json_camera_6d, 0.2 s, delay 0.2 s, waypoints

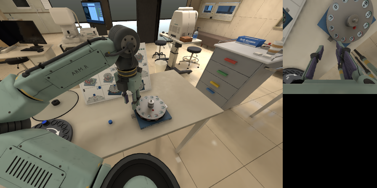R -46 36 423, 0 72 69, 87 34 -36, 38. Base. Camera 434, 0 -72 -69
{"arm": {"position": [-0.046, 0.036, 0.423], "rotation": [0.495, -0.602, 0.626, 0.869, 0.340, -0.360], "gripper": 0.038}, "base": [0.000, 0.000, 0.000]}

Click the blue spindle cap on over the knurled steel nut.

{"arm": {"position": [-0.126, 0.075, 0.426], "rotation": [0.101, -0.683, 0.723, 0.995, 0.069, -0.074], "gripper": 0.038}, "base": [0.000, 0.000, 0.000]}
